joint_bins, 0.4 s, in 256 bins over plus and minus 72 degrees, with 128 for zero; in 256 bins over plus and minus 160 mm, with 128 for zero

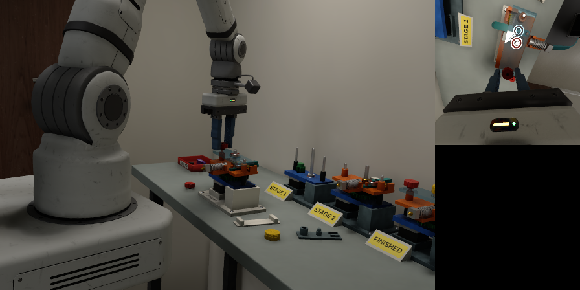R joints -21 23 118 0 40 103, 482 165 131, -1 0 -100, -99 -13 1, 32. Torso joints 471. Base. Camera -233 -660 349, 63 75 -20, 77 -64 5

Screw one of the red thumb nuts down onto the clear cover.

128 128 128 127 128 38 74 128 128 128 128
